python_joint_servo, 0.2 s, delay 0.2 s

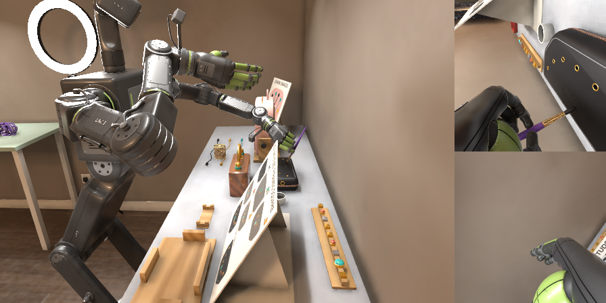R joints 86 38 -50 142 -135 88 -8, 412 -19 509, 45 89 -2, 82 -43 -38, 96, tips 15 -12 123, 21 106 124, 4 106 125, -13 107 122, -28 104 102. L joints 43 70 -61 89 137 -24 -136, 561 354 120, 82 3 -58, -6 100 -2, 0, tips 19 -35 107, 19 -54 108, 7 -45 63, -10 -43 56, -22 -42 51. Torso joints 457. Base. Camera 557 -863 577, -21 91 -35, 98 21 -5
right.servo_j([1.494, 0.657, -0.881, 2.479, -2.362, 1.540, -0.142])
right.gripper.move(0.096)
right.move_thumb(0.015, -0.012, 0.123)
right.move_index(0.021, 0.106, 0.124)
right.move_middle(0.004, 0.106, 0.125)
right.move_ring(-0.013, 0.107, 0.122)
right.move_little(-0.028, 0.104, 0.102)
left.servo_j([0.743, 1.230, -1.065, 1.551, 2.389, -0.413, -2.373])
left.gripper.move(0.000)
left.move_thumb(0.019, -0.035, 0.107)
left.move_index(0.019, -0.054, 0.108)
left.move_middle(0.007, -0.045, 0.063)
left.move_ring(-0.010, -0.043, 0.056)
left.move_little(-0.022, -0.042, 0.051)
torso.move(0.457)
base.move(0.000, 0.000, 0.000)

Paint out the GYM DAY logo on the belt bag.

right.servo_j([1.494, 0.656, -0.882, 2.479, -2.363, 1.541, -0.142])
left.servo_j([0.792, 1.211, -1.128, 1.596, 2.297, -0.352, -2.268])
left.move_thumb(0.020, -0.044, 0.103)
left.move_index(0.021, -0.044, 0.102)
left.move_ring(-0.011, -0.042, 0.057)
